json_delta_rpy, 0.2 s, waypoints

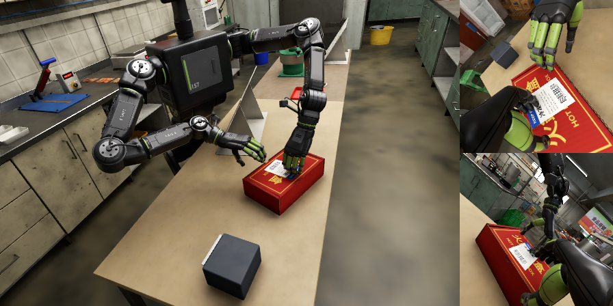R 390 -39 898, 37 22 -90, 73 53 43, 73, tips 15 3 124, 21 91 125, 4 91 126, -13 91 122, -27 92 108. L 494 66 879, -9 20 -98, -14 97 21, 58, tips 15 -10 124, 21 -83 125, 4 -84 125, -12 -83 121, -27 -85 110. Base. Camera 990 -511 1455, -70 44 -56, 61 78 -14

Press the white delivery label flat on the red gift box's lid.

{"right": {"position": {"x": -0.6, "y": 12.3, "z": -6.7}, "rotation": {"roll": -3.9, "pitch": 7.9, "yaw": 3.0}, "thumb": {"thumb_x": 0.1, "thumb_y": 0.1, "thumb_z": 0.0}, "index": {"index_x": 0.0, "index_y": 0.1, "index_z": 0.0}, "middle": {"middle_x": 0.0, "middle_y": 0.1, "middle_z": 0.0}, "ring": {"ring_x": -0.1, "ring_y": 0.1, "ring_z": 0.0}, "little": {"little_x": -0.5, "little_y": 0.5, "little_z": 0.0}}, "left": {"position": {"x": 0.1, "y": 1.8, "z": -5.1}, "rotation": {"roll": 0.8, "pitch": 0.4, "yaw": 0.1}, "grip": 0.64, "thumb": {"thumb_x": 0.1, "thumb_y": -0.1, "thumb_z": 0.0}, "index": {"index_x": 0.0, "index_y": -0.1, "index_z": 0.0}, "middle": {"middle_x": -1.1, "middle_y": -7.9, "middle_z": 2.2}, "ring": {"ring_x": 0.1, "ring_y": -0.1, "ring_z": -0.1}, "little": {"little_x": 0.1, "little_y": 0.0, "little_z": 0.0}}, "base": {"forward": 0.1, "left": 0.0, "turn_left": 0.0}}
